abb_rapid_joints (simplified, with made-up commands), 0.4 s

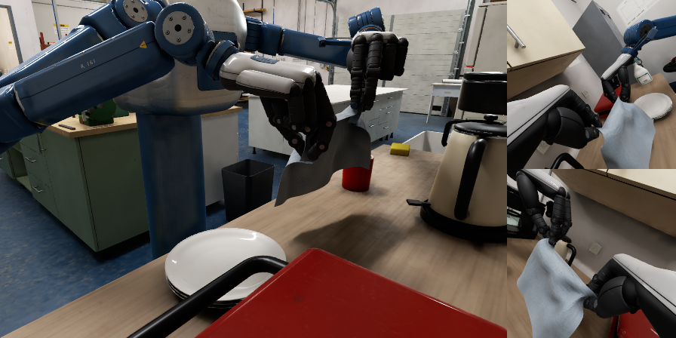R joints 26 58 -20 123 55 -56 25, 715 -287 202, 28 26 -92, 89 30 35, 0, tips 20 58 177, 36 71 179, 8 72 177, -14 61 79, -31 60 72. L joints 75 36 -74 111 62 -38 21, 720 -97 267, 23 -40 -89, -46 76 -46, 0, tips 21 -61 176, 36 -73 179, 9 -71 177, -15 -61 79, -31 -59 72. Torso joints 450. Camera 989 -747 344, -62 71 -32, 75 66 0
T_ROB_R: MoveAbsJ [25.8,58.4,-19.9,122.6,55.2,-55.5,25.4], v10, fine, tool0;
T_ROB_R: g_MoveTo 0.0;
T_ROB_R: Set_thumb [20.4,58.1,177.1];
T_ROB_R: Set_index [36.0,71.2,178.5];
T_ROB_R: Set_middle [8.4,72.2,176.7];
T_ROB_R: Set_ring [-14.5,61.1,79.3];
T_ROB_R: Set_little [-31.3,59.6,71.9];
T_ROB_L: MoveAbsJ [75.3,36.3,-74.3,111.2,61.8,-38.2,21.4], v10, fine, tool0;
T_ROB_L: g_MoveTo 0.0;
T_ROB_L: Set_thumb [21.2,-61.2,176.2];
T_ROB_L: Set_index [36.5,-72.9,178.9];
T_ROB_L: Set_middle [9.4,-70.8,177.0];
T_ROB_L: Set_ring [-14.6,-60.8,79.4];
T_ROB_L: Set_little [-31.2,-59.1,72.1];
Set_torso [450.5];

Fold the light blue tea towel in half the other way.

T_ROB_R: MoveAbsJ [27.2,52.9,-21.0,127.7,30.9,-65.0,37.7], v100, fine, tool0;
T_ROB_R: Set_thumb [24.9,92.5,162.5];
T_ROB_R: Set_index [28.8,54.7,171.3];
T_ROB_R: Set_middle [7.4,58.9,170.3];
T_ROB_R: Set_ring [-14.8,61.5,78.9];
T_ROB_R: Set_little [-30.6,59.6,71.9];
T_ROB_L: MoveAbsJ [68.4,36.1,-71.6,111.9,45.9,-39.2,31.6], v150, fine, tool0;
T_ROB_L: Set_thumb [25.5,-92.5,162.0];
T_ROB_L: Set_index [29.3,-54.5,170.9];
T_ROB_L: Set_middle [7.3,-56.7,169.5];
T_ROB_L: Set_ring [-15.0,-61.3,79.0];
T_ROB_L: Set_little [-30.2,-58.5,73.0];
